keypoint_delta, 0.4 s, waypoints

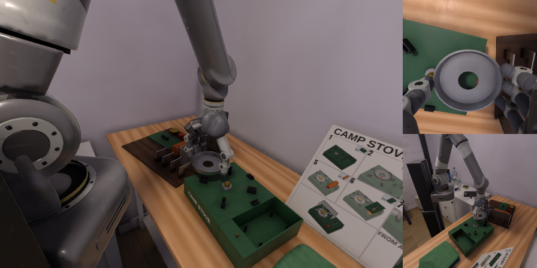R 43 365 536, -1 100 2, -65 -2 76, 113, tips 0 -72 176, 30 57 178, 0 65 178, -30 57 178. Base. Camera 508, 2 46 89, 100 -5 0

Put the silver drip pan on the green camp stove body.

R557508450478499500526501500t500519501i500493500m500486500r500493500 B500500500
